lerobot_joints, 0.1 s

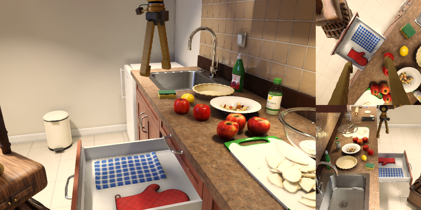R joints -39 16 94 0 71 41, 619 483 525, 0 0 -100, 4 100 0, 135. Camera 1121 -353 732, -48 81 -35, 86 51 0
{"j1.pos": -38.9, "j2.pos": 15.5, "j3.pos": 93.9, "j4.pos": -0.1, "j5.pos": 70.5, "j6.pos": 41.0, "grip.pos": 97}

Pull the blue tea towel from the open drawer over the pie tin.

{"j1.pos": -39.9, "j2.pos": 15.6, "j3.pos": 96.7, "j4.pos": -0.1, "j5.pos": 67.7, "j6.pos": 48.0, "grip.pos": 79}
